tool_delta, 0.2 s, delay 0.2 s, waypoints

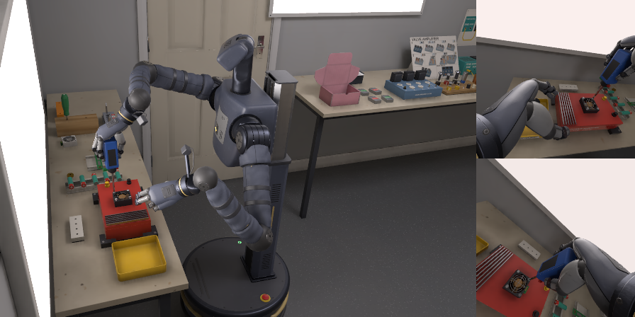R -379 791 1308, -5 100 0, -90 -5 -44, 35, tips 16 17 124, 21 67 126, 4 67 126, -12 54 120, -28 60 109. L -212 843 1166, -38 69 61, 85 0 53, 74, tips 15 -2 124, 24 -91 126, 6 -91 125, -10 -40 67, -22 -39 60. Camera 1041, 4 51 86, 100 -7 0

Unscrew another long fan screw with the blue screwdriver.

R500500507502500500484t502541486i499473490m501486495r500498499 L499499501500500500501i500500500m500499500r500500500l500500500
